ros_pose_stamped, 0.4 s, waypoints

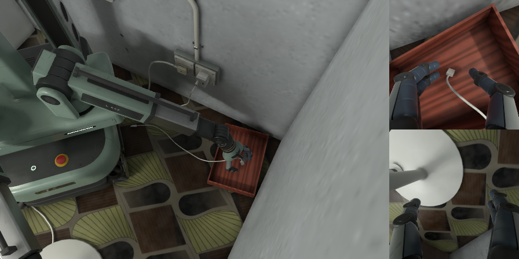R 627 32 193, 0 0 -100, 0 100 0, 126, tips 0 -75 146, 12 74 147, -12 74 147. L 343 699 51, 27 35 -90, 47 -86 -20, 56, tips 0 37 145, 12 -35 146, -12 -36 147. Camera 679 419 1277, -40 10 -91, 29 96 -2
right_pose: {position: {x: 0.6270, y: 0.0315, z: 0.1927}, orientation: {x: 0.000, y: -1.000, z: 0.001, w: 0.000}}
right_gripper: {position: 0.1261}
right_thumb: {thumb_x: 0.0000, thumb_y: -0.0749, thumb_z: 0.1456}
right_index: {index_x: 0.0115, index_y: 0.0736, index_z: 0.1467}
right_middle: {middle_x: -0.0115, middle_y: 0.0736, middle_z: 0.1467}
left_pose: {position: {x: 0.3432, y: 0.6994, z: 0.0510}, orientation: {x: -0.949, y: -0.220, z: -0.174, w: 0.144}}
left_gripper: {position: 0.0557}
left_thumb: {thumb_x: 0.0000, thumb_y: 0.0370, thumb_z: 0.1451}
left_index: {index_x: 0.0115, index_y: -0.0352, index_z: 0.1464}
left_middle: {middle_x: -0.0115, middle_y: -0.0363, middle_z: 0.1469}

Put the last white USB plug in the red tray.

left_pose: {position: {x: 0.3308, y: 0.6861, z: 0.1491}, orientation: {x: -0.953, y: -0.247, z: -0.113, w: 0.135}}
left_gripper: {position: 0.0318}
left_thumb: {thumb_x: 0.0000, thumb_y: 0.0250, thumb_z: 0.1452}
left_index: {index_x: 0.0115, index_y: -0.0233, index_z: 0.1464}
left_middle: {middle_x: -0.0115, middle_y: -0.0235, middle_z: 0.1459}
